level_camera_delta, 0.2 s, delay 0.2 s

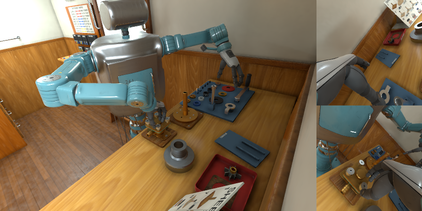R -44 442 559, 0 100 0, 55 0 83, 37, tips 15 23 125, 24 79 127, 6 71 125. L 302 345 721, 0 100 0, -44 0 90, 96, tips 15 12 123, 24 -106 124, 6 -106 125. Base. Camera 1397, -5 54 84, 100 9 0

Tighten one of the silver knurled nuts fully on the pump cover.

R512488515500453500497t500500500i500493499m500500500 L500500500t500500500i500501500m500500500 B500500500
